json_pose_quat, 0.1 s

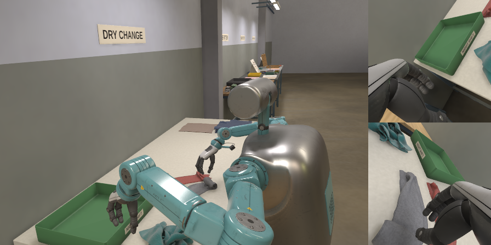R 462 -270 894, 7 9 -99, 57 81 11, 24, tips 15 27 124, 21 66 125, 4 67 125. L 348 450 1060, -1 0 -100, -98 21 1, 50, tips 15 -15 125, 21 -79 125, 4 -79 125. Base. Camera -170 957 1539, 50 -82 -26, -86 -51 -5
{"right": {"position": [0.462, -0.270, 0.894], "rotation": [0.017, 0.303, 0.951, 0.054], "gripper": 0.024, "thumb": [0.015, 0.027, 0.124], "index": [0.021, 0.066, 0.125], "middle": [0.004, 0.067, 0.125]}, "left": {"position": [0.348, 0.450, 1.060], "rotation": [0.005, 0.629, -0.777, -0.001], "gripper": 0.050, "thumb": [0.015, -0.015, 0.125], "index": [0.021, -0.079, 0.125], "middle": [0.004, -0.079, 0.125]}, "base": [0.000, 0.000, 0.000]}

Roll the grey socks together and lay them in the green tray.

{"right": {"position": [0.452, -0.283, 0.894], "rotation": [0.030, 0.298, 0.950, 0.092], "gripper": 0.025}, "left": {"position": [0.348, 0.451, 1.060], "rotation": [0.004, 0.630, -0.777, -0.002], "middle": [0.004, -0.079, 0.126]}}
